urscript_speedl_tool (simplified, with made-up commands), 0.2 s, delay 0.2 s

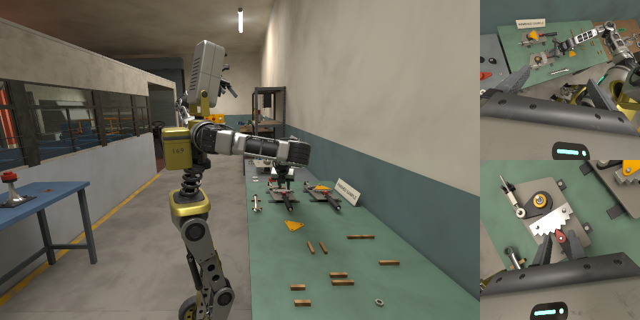R 223 411 1158, 18 85 50, 94 -1 -33, 32. L -56 -78 1338, 55 70 -46, -52 -14 -84, 110. Base. Camera 495, -1 22 98, 100 2 0

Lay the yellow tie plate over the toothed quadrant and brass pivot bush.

right: speedl(in_tool([-0.155, 0.085, -0.077, -0.63, -0.07, 1.06]), a=5)
right: rq_move(180)
left: speedl(in_tool([0.000, 0.000, 0.000, 0.00, 0.00, 0.00]), a=5)
left: rq_move(0)
set_base([0.000, 0.000, 0.00])
